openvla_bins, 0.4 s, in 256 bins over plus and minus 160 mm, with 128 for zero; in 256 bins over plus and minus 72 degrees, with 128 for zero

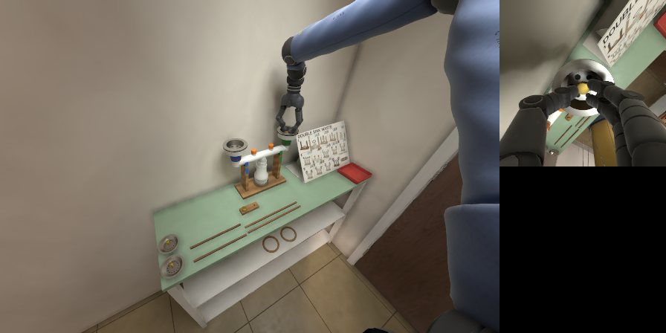R 199 -200 867, 0 79 62, 88 29 -37, 13, tips 0 -19 177, 15 17 178, -15 17 178. Base. Head -8 38. Camera 716, 0 -78 -62

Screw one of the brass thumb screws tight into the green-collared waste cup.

128 130 129 128 71 83 23 128 128 128 128 128 128 128 128 128 128 128 128 128 128
